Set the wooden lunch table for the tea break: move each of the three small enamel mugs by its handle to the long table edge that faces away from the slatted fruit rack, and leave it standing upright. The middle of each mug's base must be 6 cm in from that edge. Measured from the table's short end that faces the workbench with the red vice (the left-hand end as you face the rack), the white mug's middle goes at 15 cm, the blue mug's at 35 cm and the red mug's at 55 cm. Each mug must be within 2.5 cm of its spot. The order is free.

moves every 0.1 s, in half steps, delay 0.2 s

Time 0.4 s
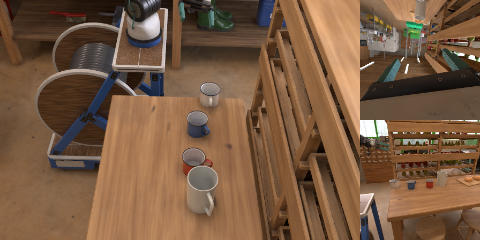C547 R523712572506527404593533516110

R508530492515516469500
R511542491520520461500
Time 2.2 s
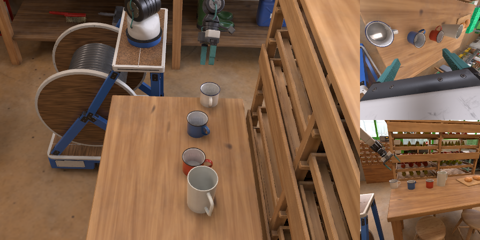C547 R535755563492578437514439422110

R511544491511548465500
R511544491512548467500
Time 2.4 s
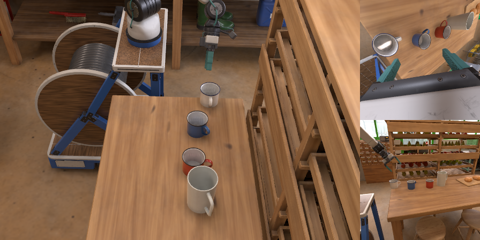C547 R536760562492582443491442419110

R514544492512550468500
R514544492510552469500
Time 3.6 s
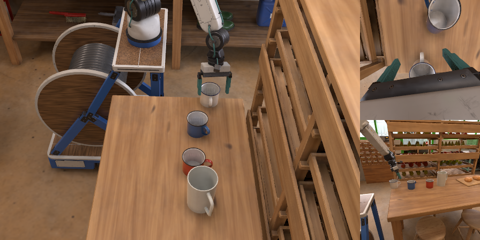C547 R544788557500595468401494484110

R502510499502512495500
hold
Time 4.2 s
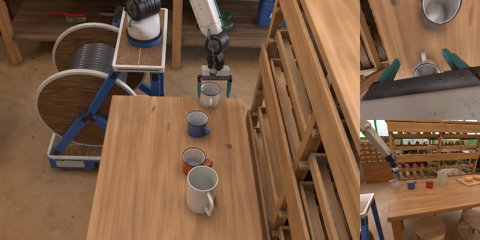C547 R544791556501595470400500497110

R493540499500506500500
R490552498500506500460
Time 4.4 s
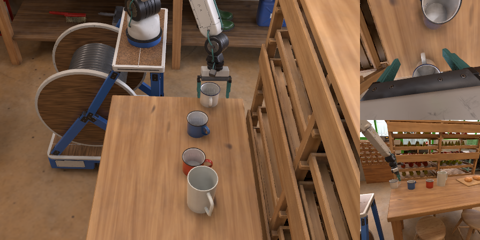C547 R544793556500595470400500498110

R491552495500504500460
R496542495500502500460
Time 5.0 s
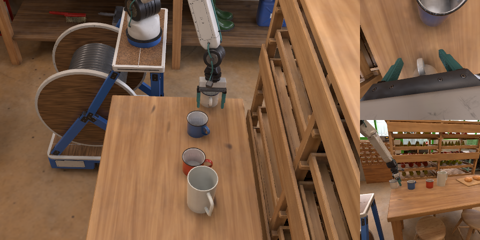C547 R542806555499595470400500501077

R500500500500500500460
R500500500500500500470
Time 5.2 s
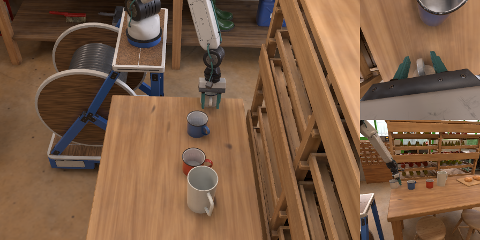C547 R542807555500595470400500501038

hold
hold
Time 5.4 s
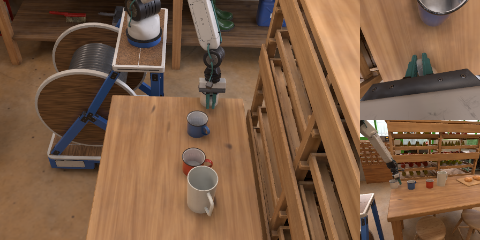C547 R542807555500595470400500501013

R500488500
R496474500
R478460494
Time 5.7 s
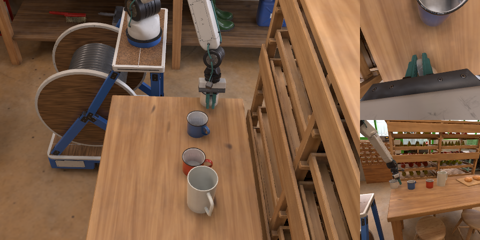C547 R542807555500595470400500501013

R455452487
R429464479
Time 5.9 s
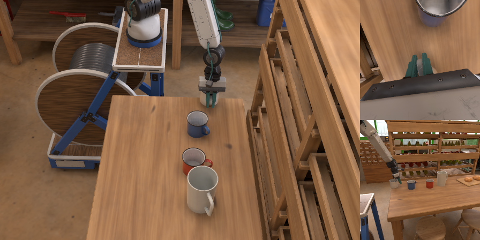C547 R541804555499595470400500501013

R409482472
R400494467500498500500
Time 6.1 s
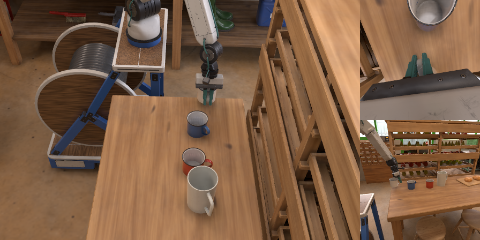C547 R537799554500595470400500501013

R399496468
R399498470501498502500
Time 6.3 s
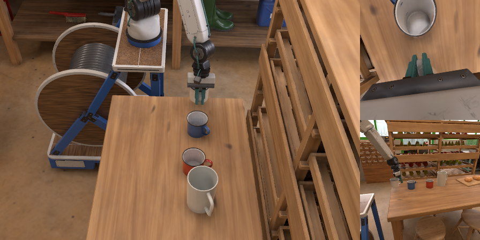C547 R527797551500595470400500501013

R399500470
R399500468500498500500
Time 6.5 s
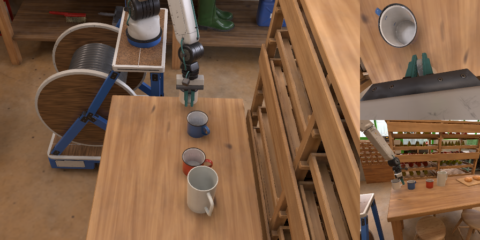C547 R516797547500595470400501500013

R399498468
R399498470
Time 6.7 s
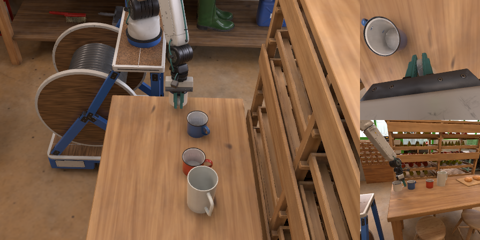C547 R504797544500595470400500499013

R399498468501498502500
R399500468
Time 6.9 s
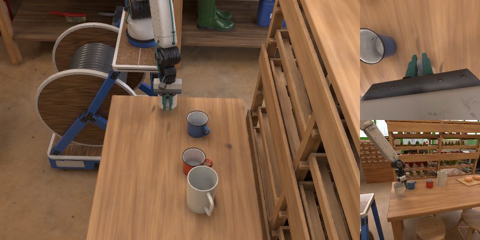C547 R493797540501595470400500499013

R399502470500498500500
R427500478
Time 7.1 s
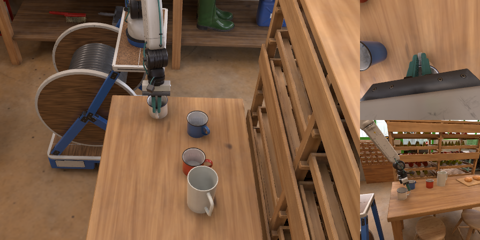C547 R485797538501595470400501498009

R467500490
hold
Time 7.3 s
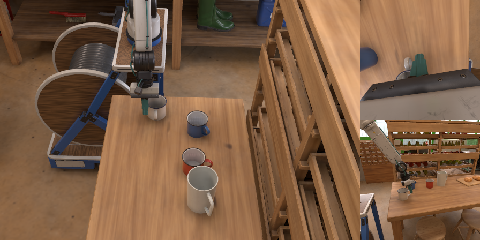C547 R471797533501596471400501497000

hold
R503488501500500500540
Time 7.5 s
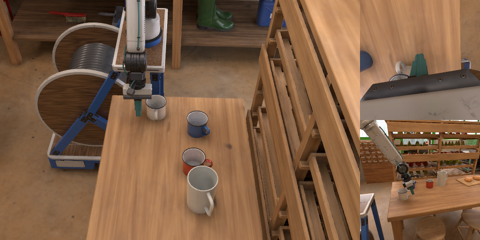C547 R466797532502596471400501497000

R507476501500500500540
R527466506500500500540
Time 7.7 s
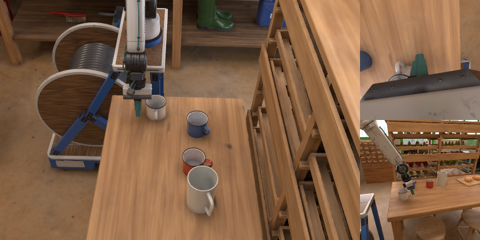C547 R466797532501596471400500497000

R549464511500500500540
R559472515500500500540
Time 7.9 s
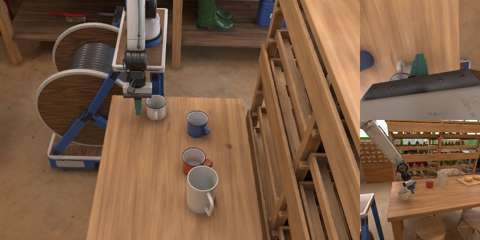C547 R467794532501596471400501497000

R561488515500500500540
R551504511500500500540
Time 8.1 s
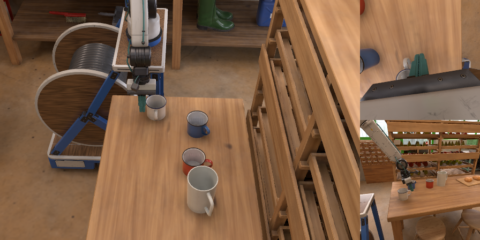C547 R472790533501596471400500497015

R536516506500500500540
R519518503500500500530
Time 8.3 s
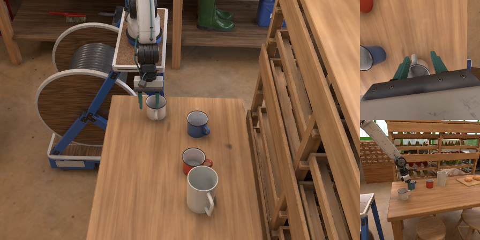C547 R479789535501596470400500497055

R508514499
hold
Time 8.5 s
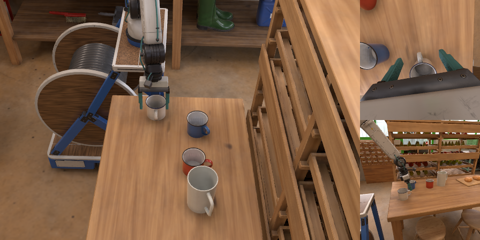C547 R483790536501596471400500497095

hold
hold
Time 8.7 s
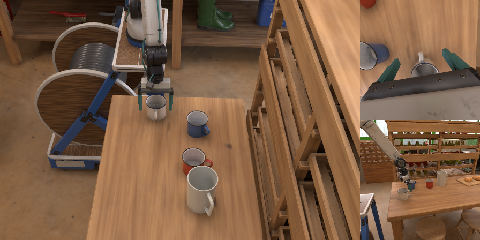C547 R484792536501596470400500497110

R499510498
R499522498
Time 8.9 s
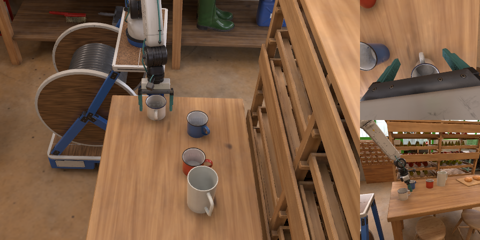C547 R484792536501596470400500497110

R498538496
R499548494500500500460
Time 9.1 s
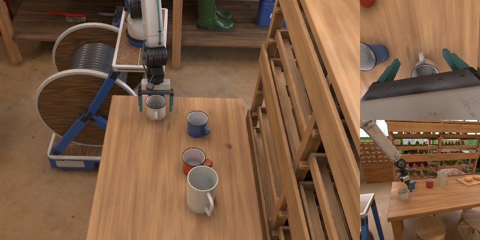C547 R484794535501596471400500497110

R499548494502500499460
R499538494500500500460
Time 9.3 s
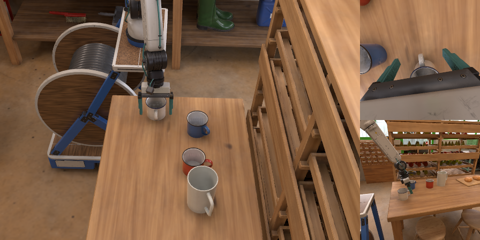C547 R484799535501596471400500497110

R498526496
R499516498500500500460
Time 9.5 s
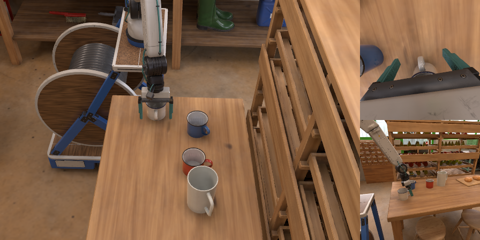C547 R484804534501596471400500497098

R500506500500500500460
R500502500500500500460
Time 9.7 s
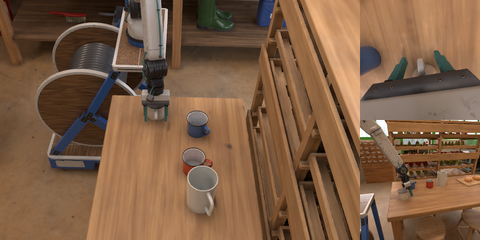C547 R484806534501596471400500497067

R500500500500500500470
hold
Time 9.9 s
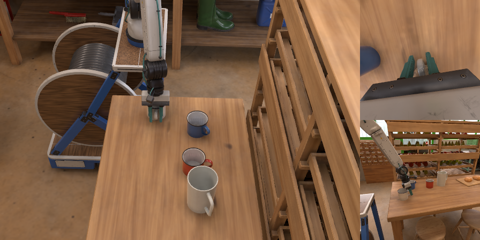C547 R484807534501596471400500497016

hold
hold
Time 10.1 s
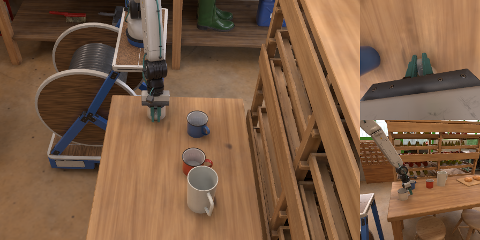C547 R484807534501596471400500497013

R500488500
R496476500
R479462496
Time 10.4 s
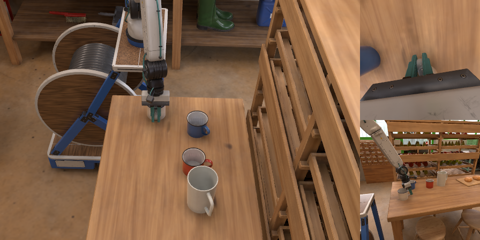C547 R484806534501596471400500497013

R459454492
R433462486
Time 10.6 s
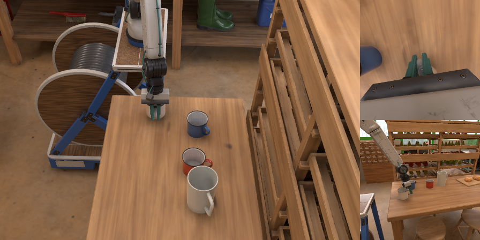C547 R483803533501596471400500497013

R411480482
R404494481
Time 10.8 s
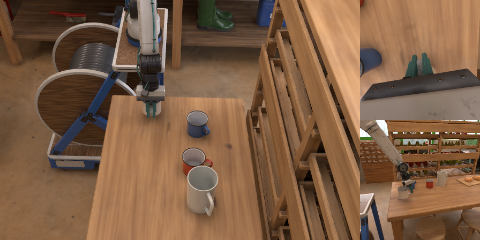C547 R477798532501596471400500497013

R411500482
R423506484
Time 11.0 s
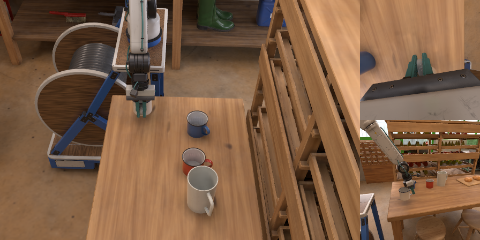C547 R467797530501596471400501497013

R435510487
R450516491
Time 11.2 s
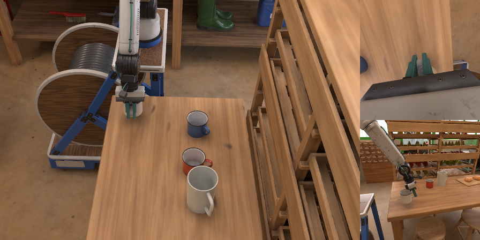C547 R457797528501596471400501497013

R466520493
R482516495
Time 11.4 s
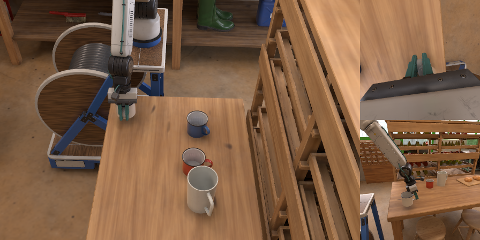C547 R451798527501596471400500497013

R493510499
R498506501
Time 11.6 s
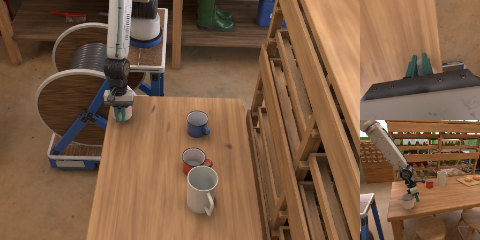C547 R448801526501596471400500497013

hold
hold
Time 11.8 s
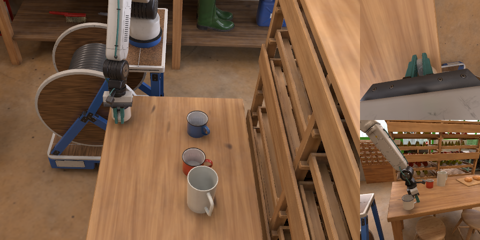C547 R447802526501596471400500497013

R501510502
R501518502502500499500
R501520502
